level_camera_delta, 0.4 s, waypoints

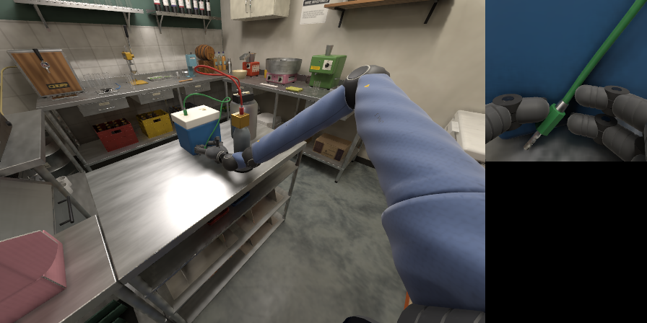R -202 462 764, -57 17 80, 82 20 54, 20, tips 0 -28 157, 15 18 161, -15 12 160. Base. Camera 1342, 0 60 80, 100 0 0

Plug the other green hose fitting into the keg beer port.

R501493500500501500498t500498501i500499499m500492500
